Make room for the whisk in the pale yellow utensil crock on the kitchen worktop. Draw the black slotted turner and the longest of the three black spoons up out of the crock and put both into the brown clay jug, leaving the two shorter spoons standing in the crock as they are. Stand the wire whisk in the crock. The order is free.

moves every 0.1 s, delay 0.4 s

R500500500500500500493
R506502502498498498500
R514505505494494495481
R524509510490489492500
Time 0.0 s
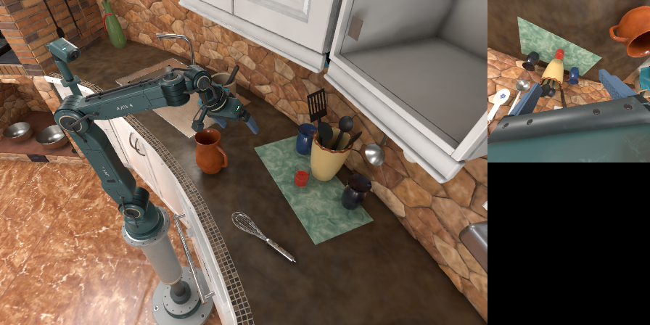C546 R499631413543586526418525552110

R531511513487485490474
R540514517483480488500
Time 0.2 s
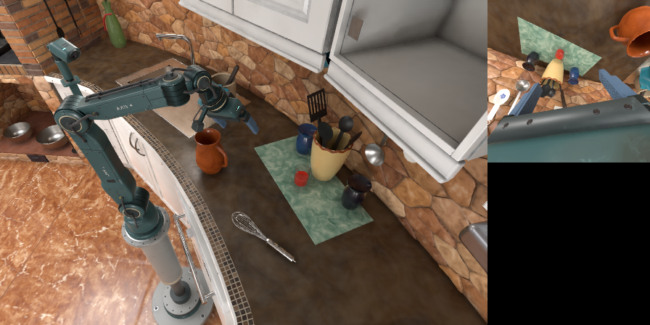C546 R499631413543586526418525552110

R547515521480476486482
R552517525479473486500
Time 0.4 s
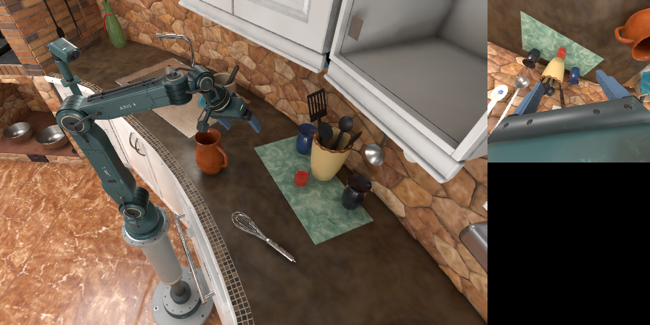C546 R503633414545586524417531546091

R553517526478471487497
R554516527475472487500
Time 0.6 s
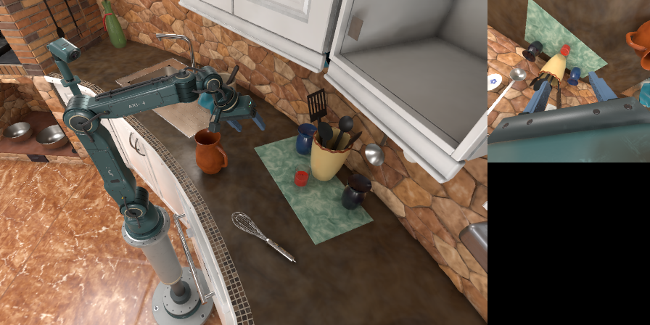C546 R510635417549585521415541532074

R554514527473474486500
R553513524472477487500
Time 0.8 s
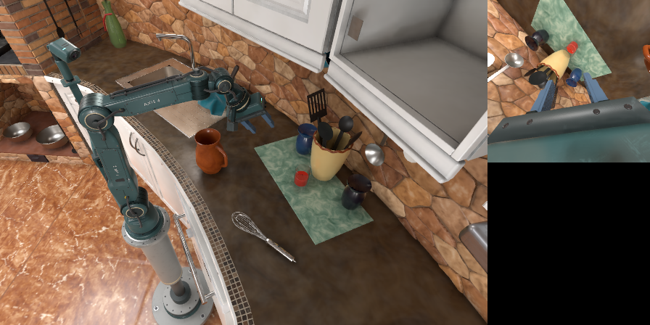C546 R520639422554582518416553509056

R553511521470481488500
R548508517469486489500
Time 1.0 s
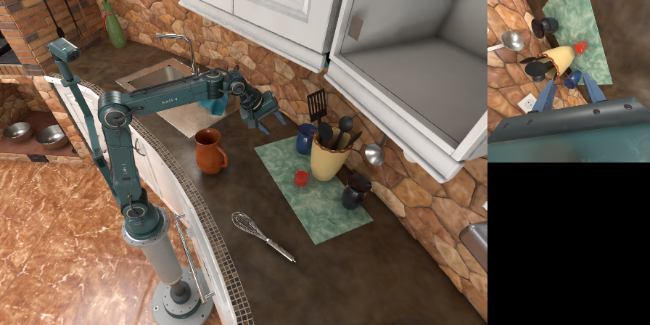C546 R531642428557580516422559483053

R541505513470492491500
R533503508473497493500
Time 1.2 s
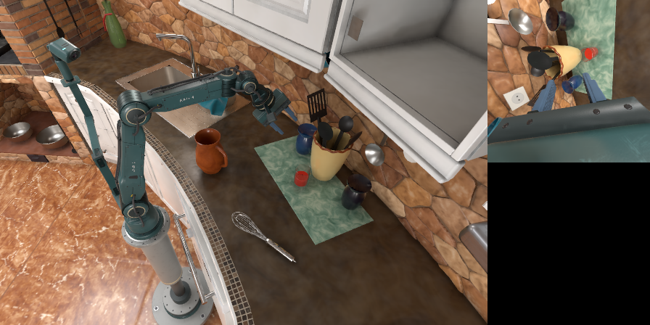C546 R542645433562577512433561458053

R526501504476501495500
R519500502480502497500
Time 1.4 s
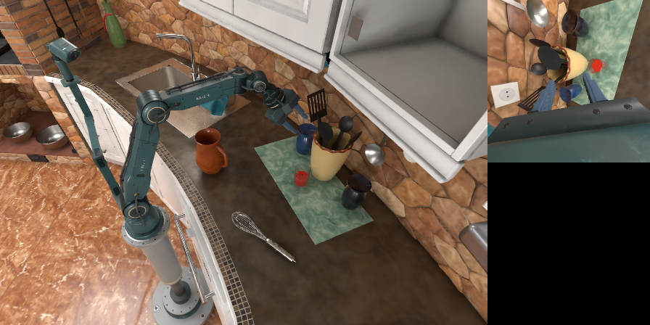C546 R553647437567574503444554437053

R515500501483503498500
R509500500489502498500
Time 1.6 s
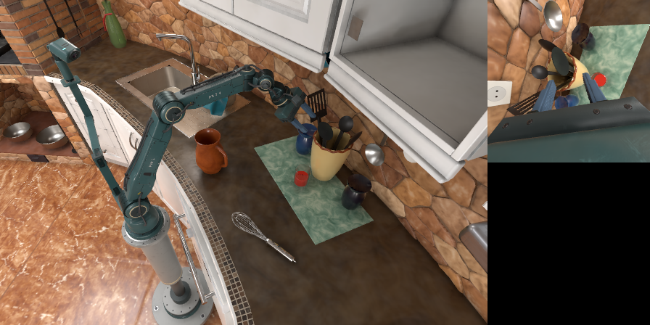C546 R561648440572569492450542424053

R503501501495501499500
R501499499
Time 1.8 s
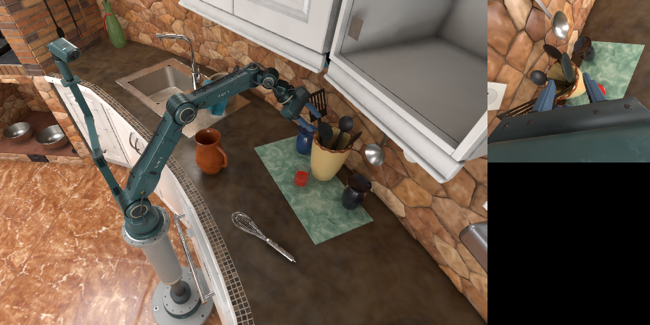C546 R566648440574565480451531419053

hold
hold
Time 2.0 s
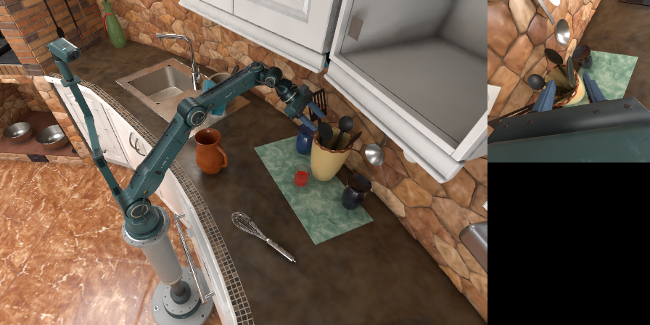C546 R569648441574561472449523417053

R507506497
R515513494
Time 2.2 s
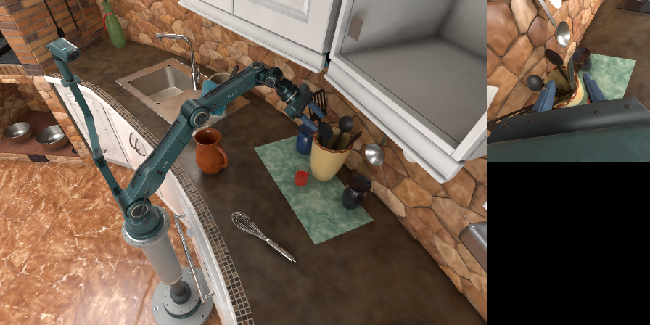C546 R569648441574560470449521416053

R520517491
R519515492
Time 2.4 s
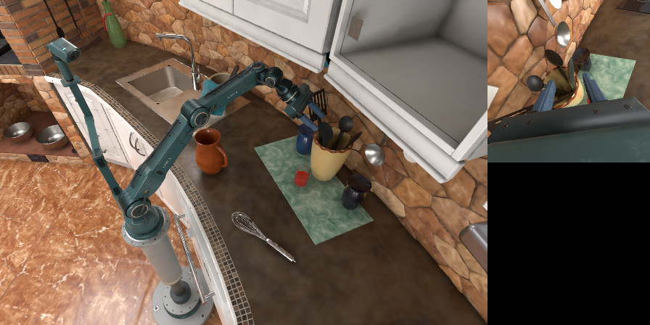C546 R569648441574560470449521417053

R515512494
R511509496500500500460
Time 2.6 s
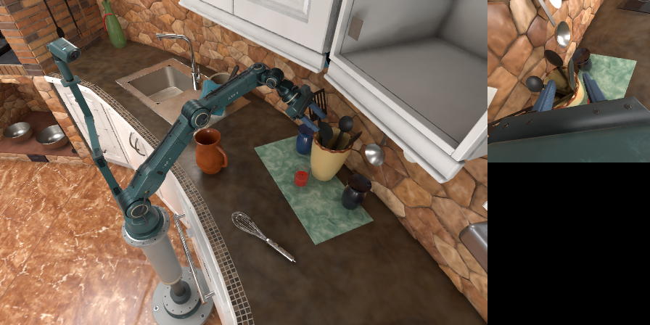C546 R571650440574560470449521417053

R506504498500500500460
R503502499500500500460
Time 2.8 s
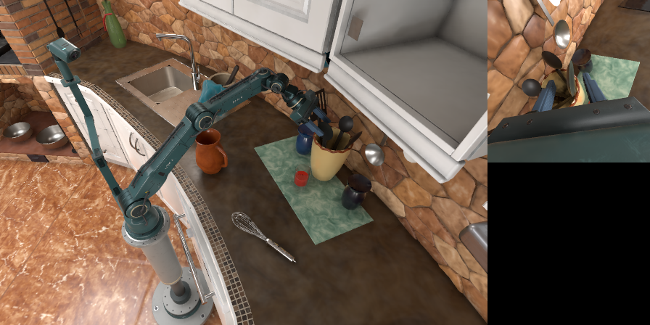C546 R575653438574560470449521417053

R501500500500500500460
R501501500500500500477
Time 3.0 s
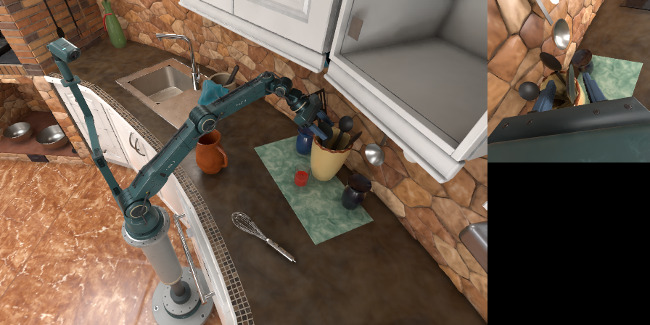C546 R578656437574560470449521417053

R500500500
hold
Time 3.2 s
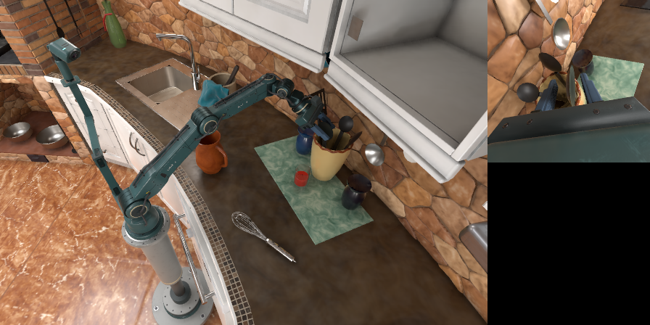C546 R579657437574560470449521417034

hold
hold
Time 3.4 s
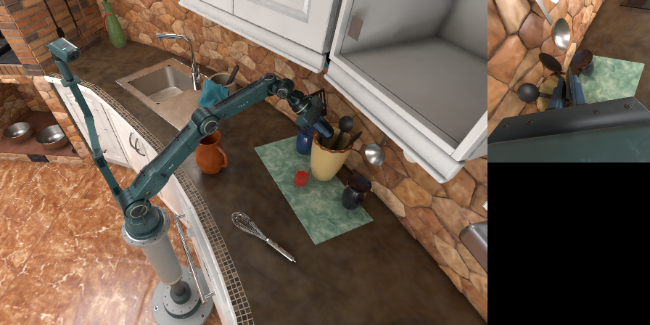C546 R579657437574560470449521417007

hold
R496494499499498498500
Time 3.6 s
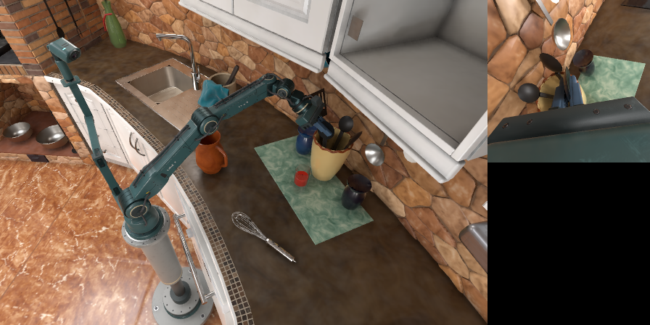C546 R579656437574560470449522417006

R491487498498496496500
R486478498499494493500
R483476498499493492500
R481472498499492491500
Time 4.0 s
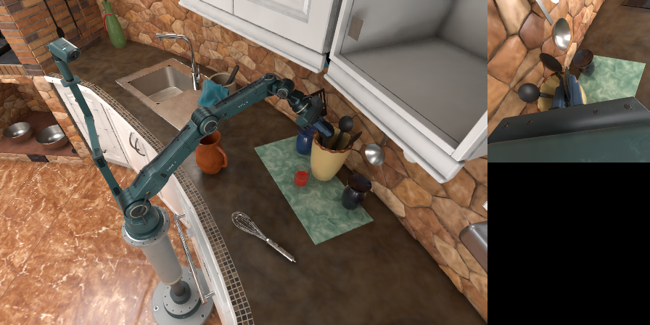C546 R579656437574560470449522417006

R480471498499492490500
R477468498499491489500
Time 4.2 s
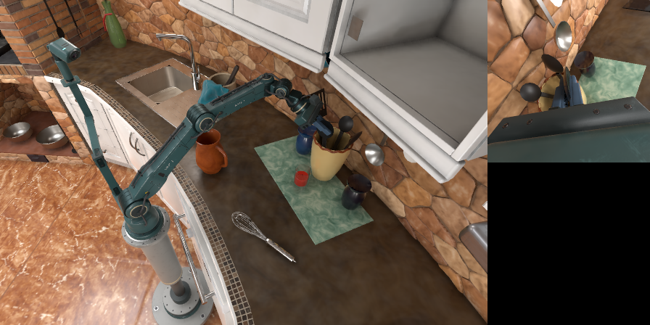C546 R578654436577557472452523415006

R474465499500490488500
R470460500500489487500
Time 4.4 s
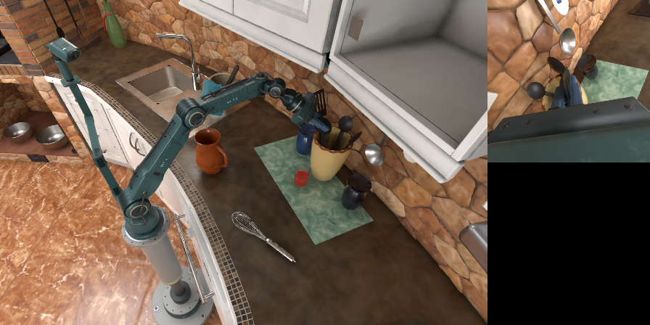C546 R575649436582552476458526413006

R467459500500489487500
R465460500500488488500
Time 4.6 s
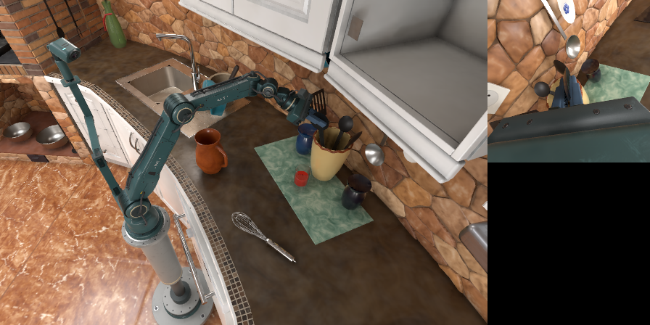C546 R571643436587545481465528411006

R464463500500488491500
R466469501500489495500
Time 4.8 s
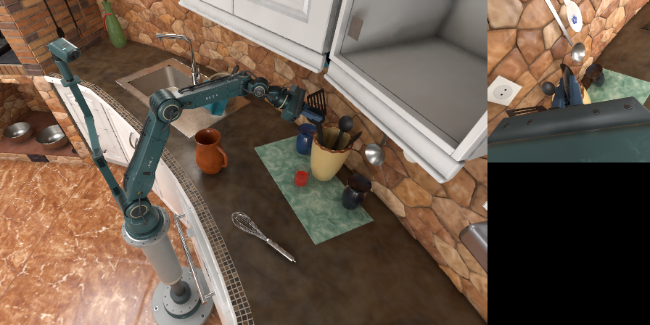C546 R565636435592538487474531408006

R468475502500489499500
R470482504499489504500
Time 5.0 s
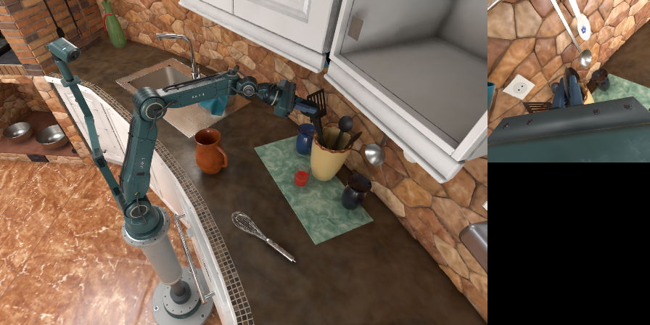C546 R559627435596529494485532407006

R469485505499489509500
R466488507499487514500
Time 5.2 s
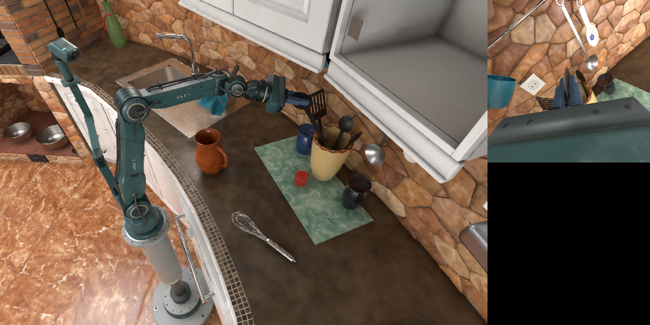C546 R551620435598522503495533406006

R462491508498486517500
R459494510498485520500
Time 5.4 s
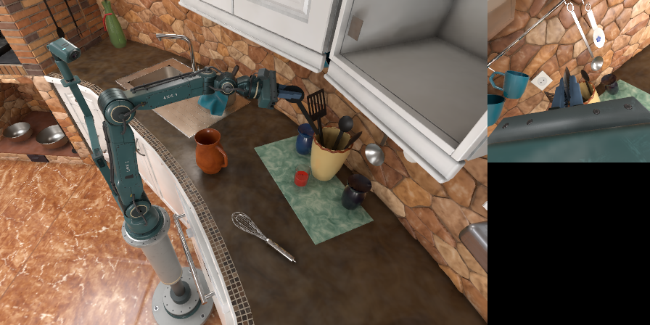C546 R544614436597520511503533406006

R457497511498485522500
R457500511498485522500
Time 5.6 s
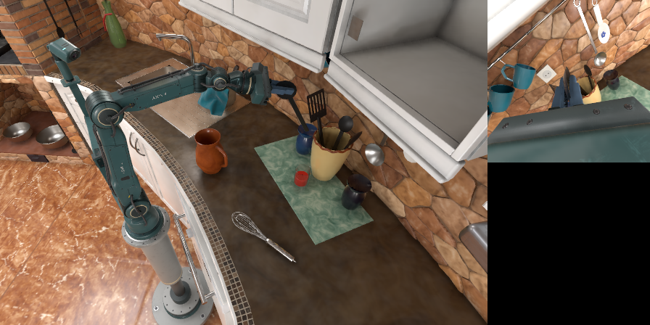C546 R538611437595526518509533406006

R459502511498486520500
R463504510498487517500
